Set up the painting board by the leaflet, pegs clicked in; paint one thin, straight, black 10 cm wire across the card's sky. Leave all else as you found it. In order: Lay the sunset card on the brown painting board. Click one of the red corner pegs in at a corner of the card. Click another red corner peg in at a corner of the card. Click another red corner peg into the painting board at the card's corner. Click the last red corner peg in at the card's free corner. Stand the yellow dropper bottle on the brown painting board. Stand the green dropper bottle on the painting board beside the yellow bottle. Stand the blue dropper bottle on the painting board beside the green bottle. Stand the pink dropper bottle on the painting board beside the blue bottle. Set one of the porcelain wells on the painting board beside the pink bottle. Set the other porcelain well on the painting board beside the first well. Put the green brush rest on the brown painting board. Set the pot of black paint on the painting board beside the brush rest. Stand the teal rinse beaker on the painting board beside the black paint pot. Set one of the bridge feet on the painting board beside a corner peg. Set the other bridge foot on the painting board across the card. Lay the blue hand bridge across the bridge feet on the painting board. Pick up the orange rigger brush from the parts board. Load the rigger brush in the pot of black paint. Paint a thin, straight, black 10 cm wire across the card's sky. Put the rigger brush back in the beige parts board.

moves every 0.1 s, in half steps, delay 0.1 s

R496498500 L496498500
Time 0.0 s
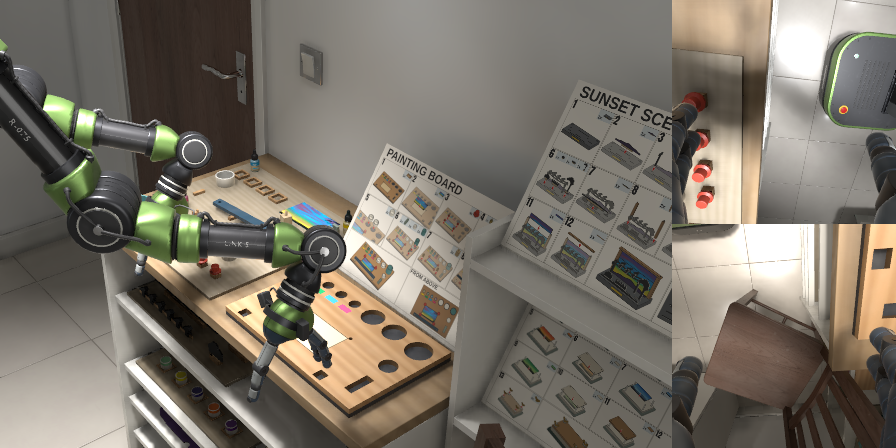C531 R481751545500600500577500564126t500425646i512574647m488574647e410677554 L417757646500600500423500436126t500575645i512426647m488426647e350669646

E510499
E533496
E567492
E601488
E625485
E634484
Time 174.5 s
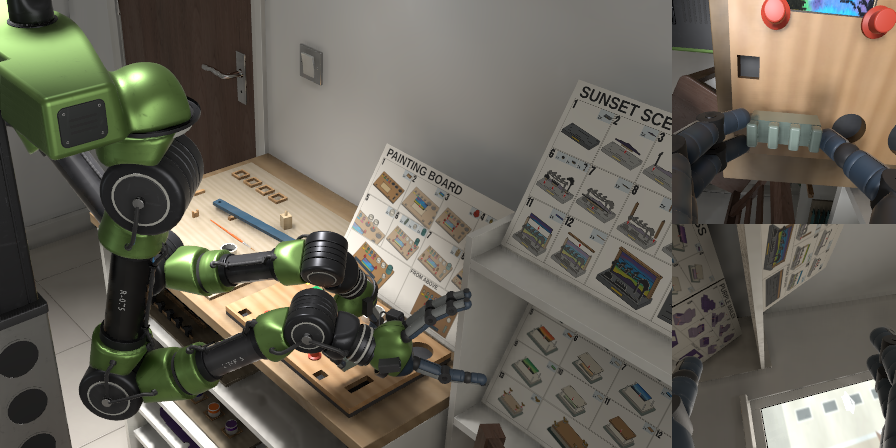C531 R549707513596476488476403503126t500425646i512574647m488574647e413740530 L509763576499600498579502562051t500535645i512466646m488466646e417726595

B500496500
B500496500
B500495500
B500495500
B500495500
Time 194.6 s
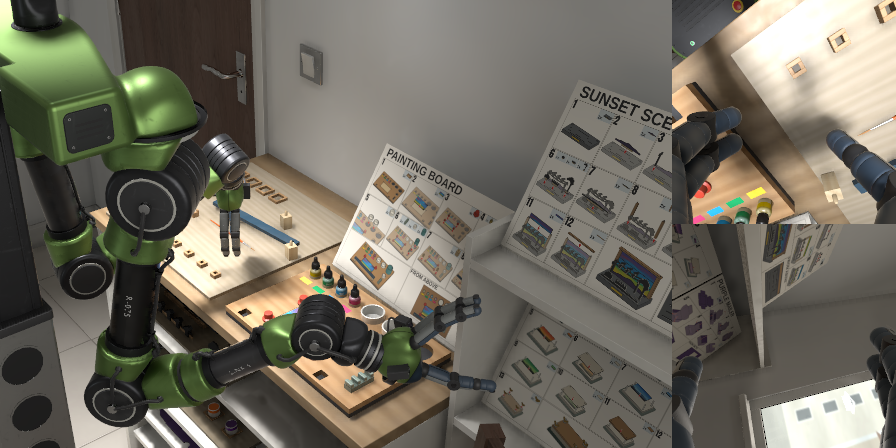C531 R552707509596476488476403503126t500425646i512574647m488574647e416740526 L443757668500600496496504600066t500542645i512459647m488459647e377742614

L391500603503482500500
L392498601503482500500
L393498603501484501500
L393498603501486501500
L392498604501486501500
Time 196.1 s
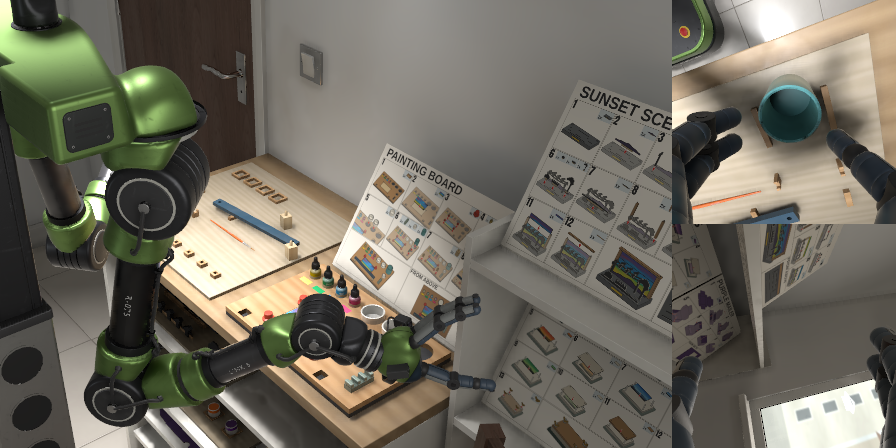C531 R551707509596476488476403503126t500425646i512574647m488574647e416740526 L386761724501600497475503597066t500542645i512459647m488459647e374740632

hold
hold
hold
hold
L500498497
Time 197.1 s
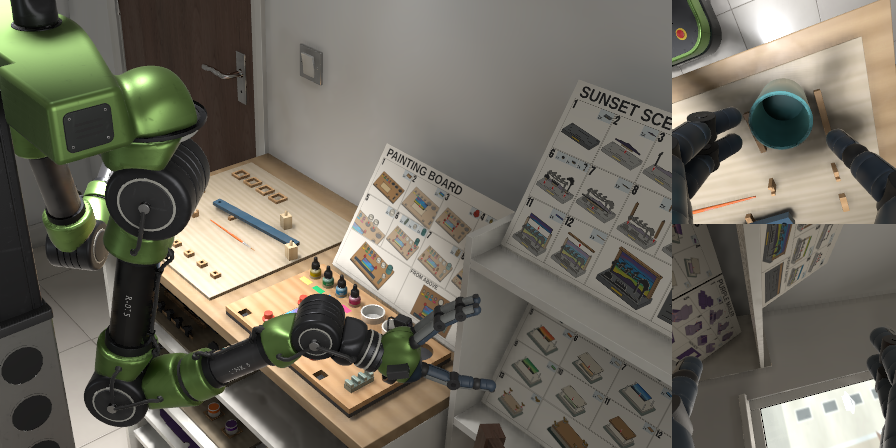C531 R552707509596476488476403503126t500425646i512574647m488574647e416740526 L386761724501600497475503597066t500542645i512459647m488459647e374740631

L497518494
L495536491501502499500t500496500i500504500m500504500
L495544491t500495500i500505500m500505500
L496536493t500495500i500505500m500505500
L497522497500500500500t500495500i500505500m500505500
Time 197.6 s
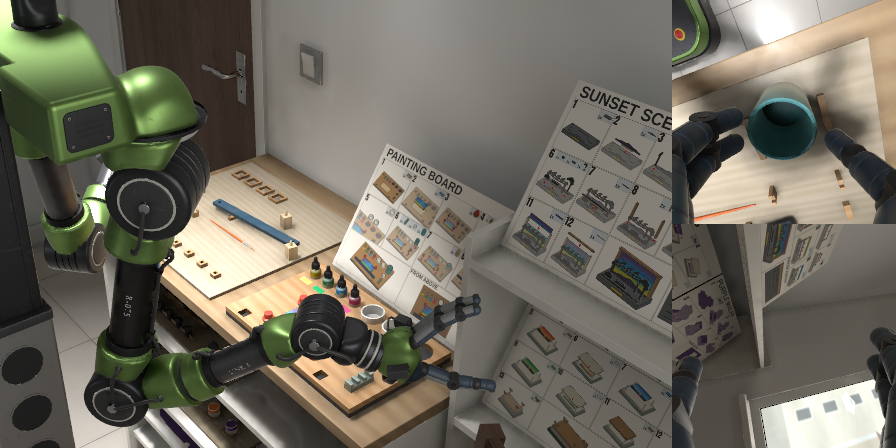C531 R552707509596476488476403503126t500425646i512574647m488574647e416740526 L385766723501600498475503597059t500539645i512462647m488463647e373741628

Lt500495500i500505500m500505500
L499504499t500495500i500505500m500505500
Lt500495500i500505500m500505500
Lt500499500i500501500m500501500
Lt500494499i500504499m500504499
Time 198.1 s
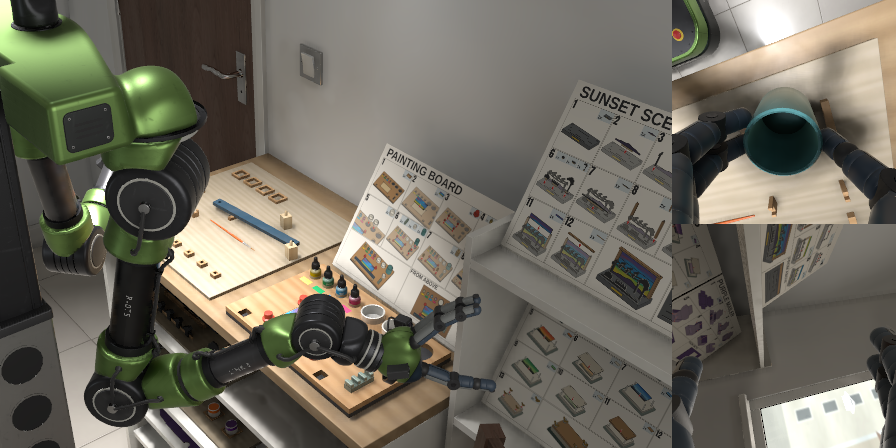C531 R552707509596476488476403503126t500425646i512574647m488574647e416740526 L385768723501600497475503597050t500534646i512467647m488467647e373741628

Lt500489497i500508498m500508498
Lt500486497i500510498m500510498
Lm500510498
Lt500487497i500511498m500511498
hold
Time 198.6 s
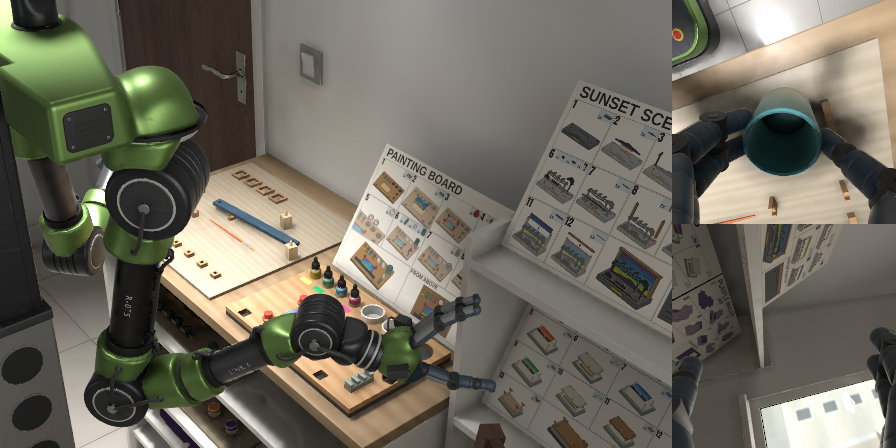C531 R552707509596476488476403503126t500425646i512574647m488574647e416740526 L385768723501600497475503597048t500533645i512468646m488468646e373741628

hold
L503474494
L509452486
L531432463500504500500
L554430438500510500500
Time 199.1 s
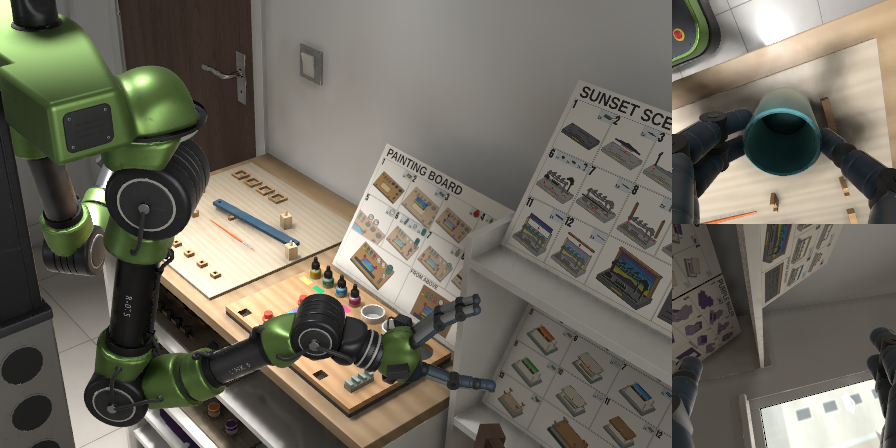C531 R551707509596476488476403503126t500425646i512574647m488574647e416740526 L386764722501600497475503597047t500533645i512468646m488468646e373741628

L578444413500516500500
L591460398500522500500
L598478391499526499500
L603488387499528499500
L604494389499530499500
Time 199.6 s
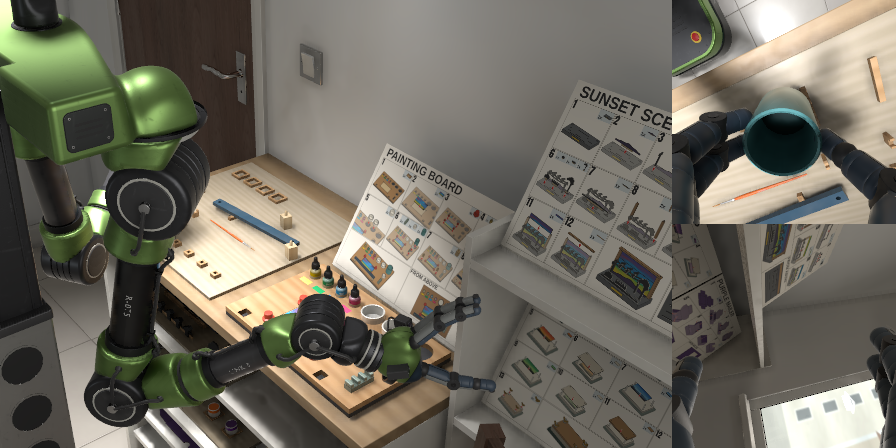C531 R552707509596476488476403503126t500425646i512574647m488574647e416740526 L402755705500600498488502599047t500532645i512468646m488468646e374742619

L605498390499532499500
L607500392499536499500
L608500393499536499500
L611500393499538499500
L612500395499538499500
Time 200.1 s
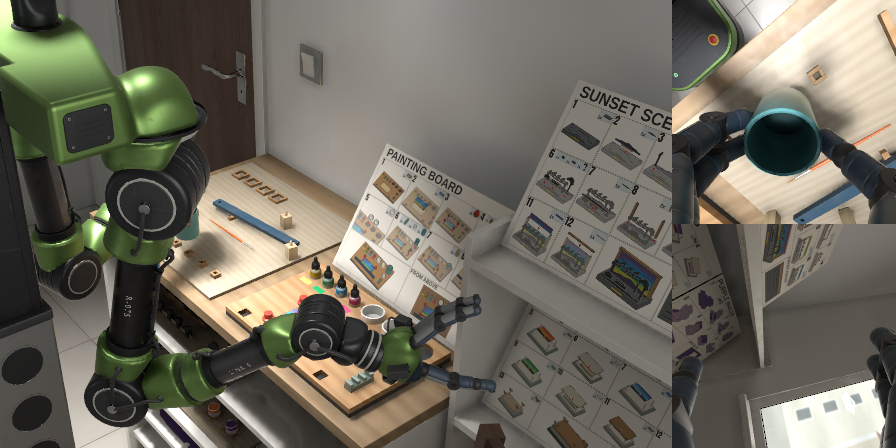C531 R552707509596476488476403503126t500425646i512574647m488574647e416740526 L423755684500600498510502599047t500532645i512468646m488468646e372743612

L612500395499538499500
L612500397497538500500
L615500398497538500500
L616500399499536499500
L618500400499534499500
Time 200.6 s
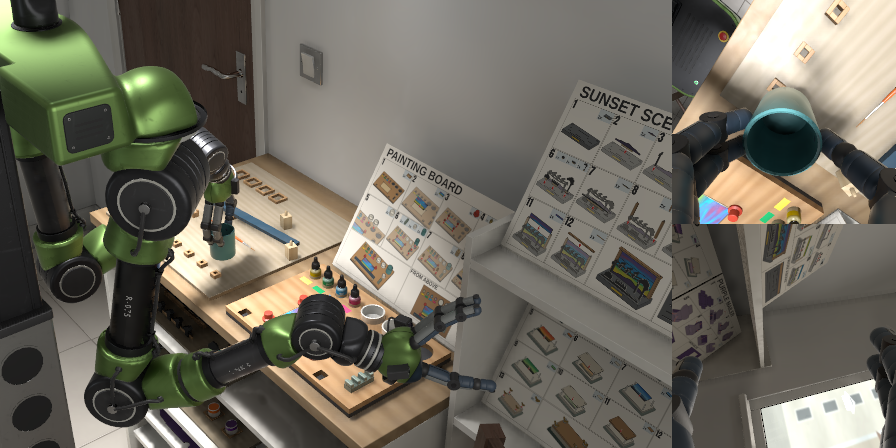C531 R552707509596476488476403503126t500425646i512574647m488574647e416740526 L446755664499600498535503594047t500532645i512468646m488468646e376743613

L616500402499532499500
L619498402499530499500
L620498403499528499500
L622498405499526499500
L622498408499524499500
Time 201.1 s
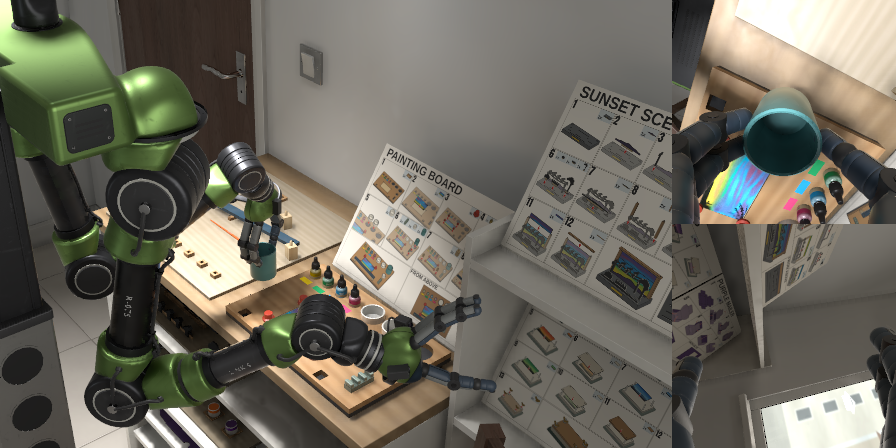C531 R552707509596476488476403503126t500425646i512574647m488574647e416740526 L469755644498600498554503584047t500532645i512468646m488468646e389741613

L623498409499522499500
L622498410499518499500
L623498412499516499500
L623498412499514499500
L624498413500512497500
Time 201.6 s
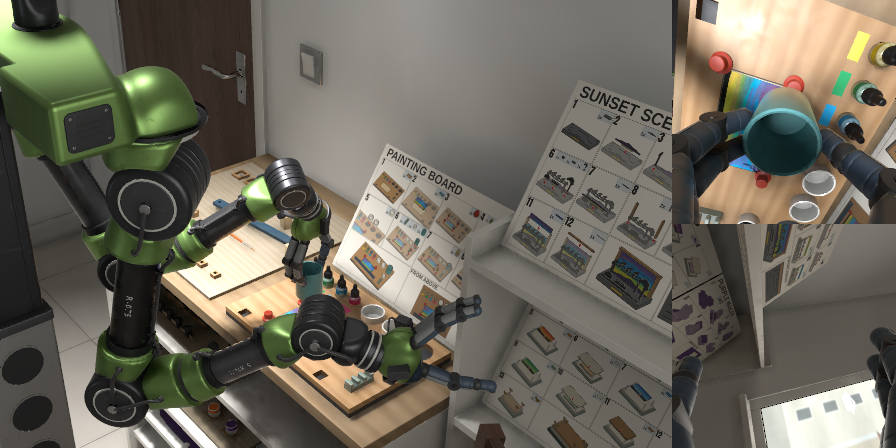C531 R552707509596476488476403503126t500425646i512574647m488574647e416740526 L494755627497600498565503576047t500532645i512468646m488468646e407735610

L624498416500512497500
L626498418500510497500
L627498419499508499500
L627500419499506499500
L627502422
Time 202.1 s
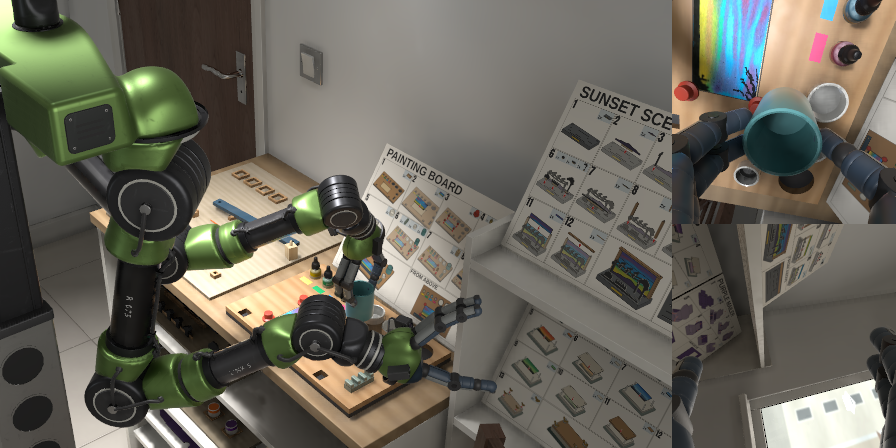C531 R552707509596476488476403503126t500425646i512574647m488574647e416740526 L519755610497600498570503571047t500532645i512468646m488468646e428722604

L620512426500504497500
L608524434
L578536454
L548542472
L519534488
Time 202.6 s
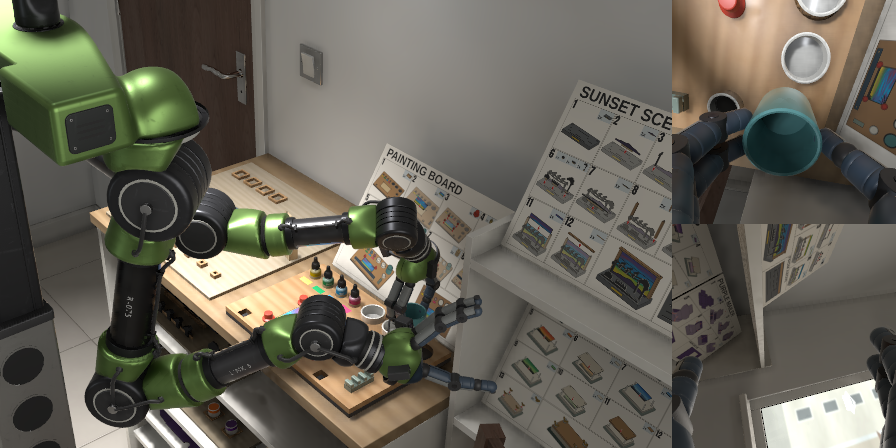C531 R552707508596476488476403503126t500425646i512574647m488574647e416740526 L541760597497600499572503569047t500532645i512468646m488468646e444704598

hold
L499506501
hold
L499498501499498499500
hold
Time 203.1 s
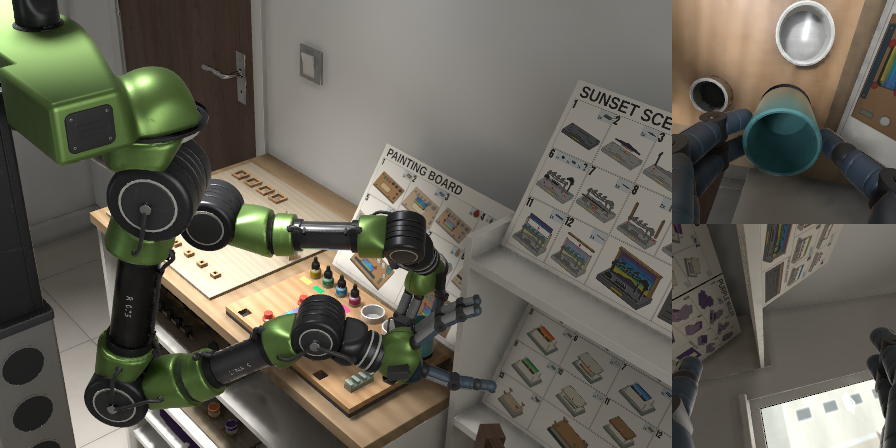C531 R552707509596476488476403503126t500425646i512574647m488574647e416740526 L542763596498600498572503569047t500532645i512468646m488468646e445703597

hold
hold
L496500501
L496502501
L496504501
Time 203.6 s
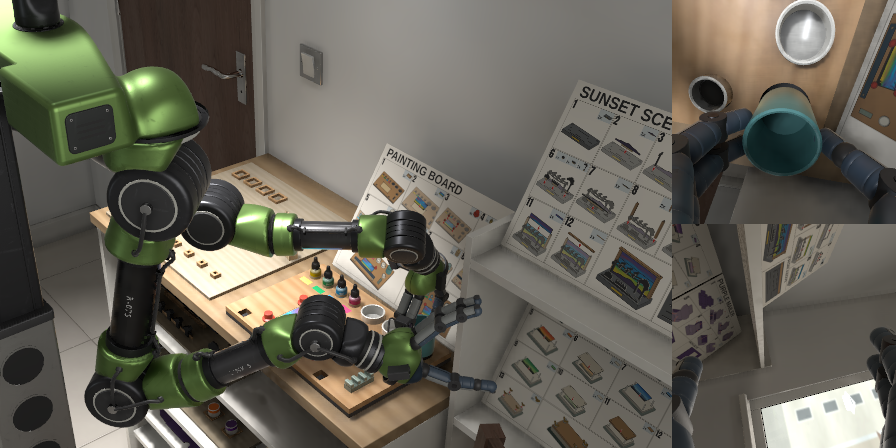C531 R552707509596476488476403503126t500425646i512574647m488574647e416740526 L542763596498600498571503570047t500532645i512468646m488468646e445703598

L496504501
L496506501
L496506501
L497508500
L499508501
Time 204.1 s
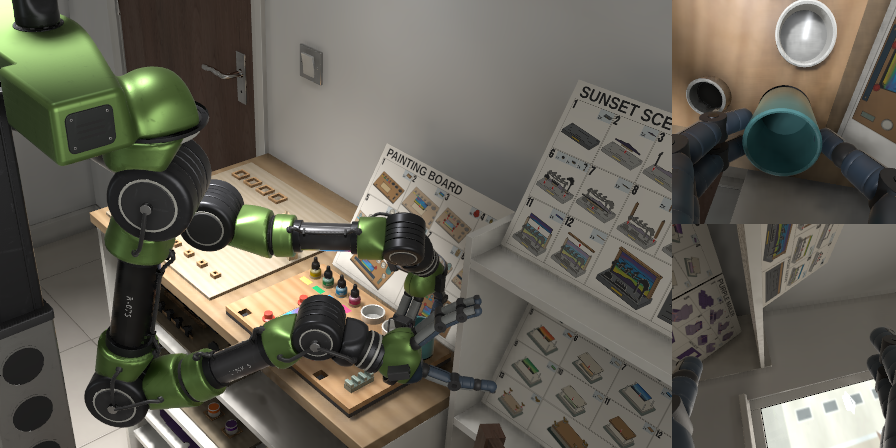C531 R552707509596476488476403503126t500425646i512574647m488574647e416740526 L542765596498600498571503570047t500532645i512468646m488468646e445704598

L499510501
L497510500
L497512500
L497510500
L497508500
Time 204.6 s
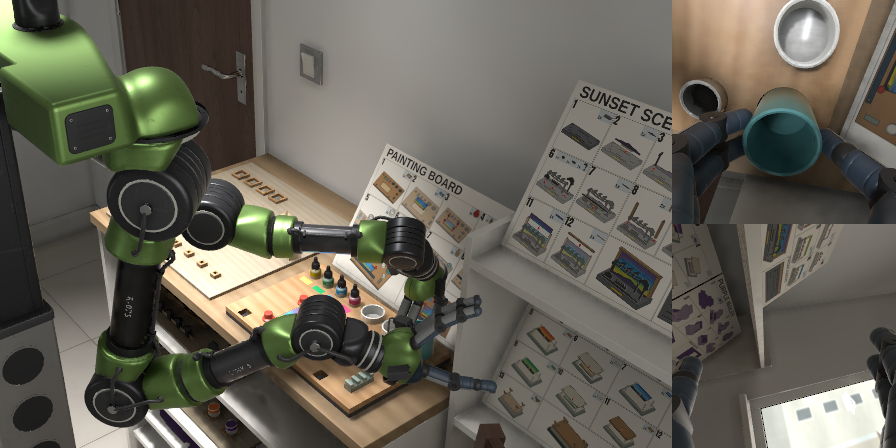C531 R552707509596476488476403503126t500425646i512574647m488574647e416740526 L542767596498600498571503570047t500532645i512468646m488468646e445703598

hold
hold
hold
Lt500494499i500506499m500506499
Lt500500501i500501500m500501500
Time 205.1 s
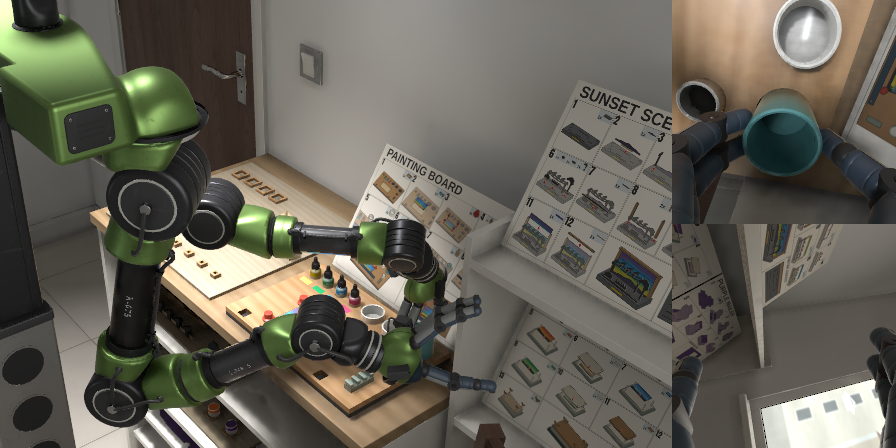C531 R552707509596476488476403503126t500425646i512574647m488574647e416740526 L542768596498600498571503570047t500532645i512468646m488468646e445703598

Lt500501500i500498500m500498500
Lt500502500i500497500m500497500
Lt500503499i500496500m500496500
Lt500507500i500493500m500493500
Lt500507500
